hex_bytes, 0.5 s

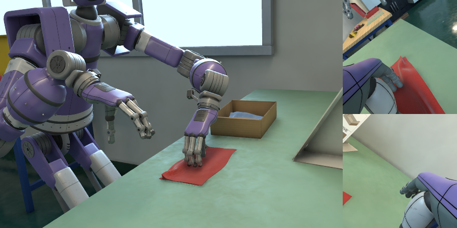R -116 265 810, 23 96 -13, 83 -26 -50, 96, tips 15 -12 123, 21 104 125, 4 106 126, -13 107 122. L 42 408 997, 0 100 -1, 51 1 86, 56, tips 15 -11 124, 21 -82 125, 4 -82 125, -13 -82 122. Base. Camera 1228, -2 27 96, 100 8 0

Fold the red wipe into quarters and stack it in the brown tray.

8008008008008008000008008008008008008008008008008008008007FF80184C8007FF81E691800800800800800800800800800800800800800800800
